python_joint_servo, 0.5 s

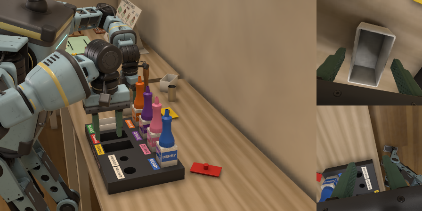R joints 103 85 -65 119 -80 108 106, 349 -433 292, 0 0 -100, -94 -35 0, 45. L joints 98 65 -105 130 71 -75 -82, 340 280 60, 1 1 -100, 49 -87 0, 79. Torso joints 473. Base. Camera 509 -1392 829, -3 90 -43, 100 3 -1
right.servo_j([1.800, 1.478, -1.136, 2.082, -1.397, 1.883, 1.843])
right.gripper.move(0.045)
left.servo_j([1.719, 1.129, -1.840, 2.266, 1.234, -1.310, -1.439])
left.gripper.move(0.079)
torso.move(0.473)
base.move(0.000, 0.000, 0.000)

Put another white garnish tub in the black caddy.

left.servo_j([1.704, 1.124, -1.845, 2.256, 1.218, -1.297, -1.439])
left.gripper.move(0.052)
